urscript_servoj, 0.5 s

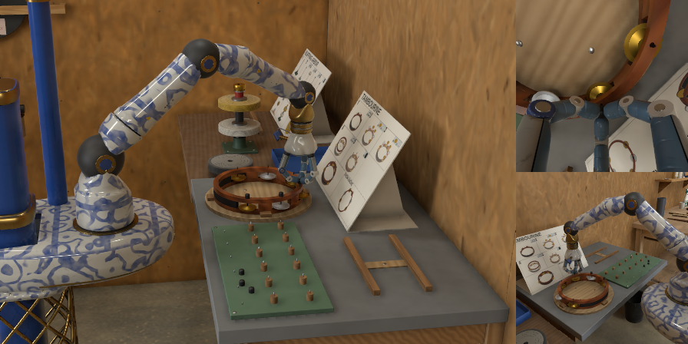R joints -11 44 8 77 -6 60 18, 597 148 918, 0 0 -100, 100 3 0, 8, tips 0 -12 131, 10 6 132, -11 6 132. Torso joints 522. Base. Camera 71 -1758 1705, 19 91 -36, 98 -21 0
servoj([-0.1895, 0.7640, 0.1327, 1.3375, -0.1096, 1.0462, 0.3105])
rq_move(242)
set_thumb([0.000, -0.012, 0.131])
set_index([0.010, 0.006, 0.132])
set_middle([-0.011, 0.006, 0.132])
set_torso([0.522])
set_base([0.000, 0.000, 0.0000])

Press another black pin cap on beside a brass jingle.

servoj([-0.1904, 0.7864, 0.1298, 1.3489, -0.1120, 1.0117, 0.3115])
rq_move(255)
set_thumb([0.000, -0.008, 0.129])
set_index([0.004, 0.002, 0.127])
set_middle([-0.006, 0.002, 0.128])
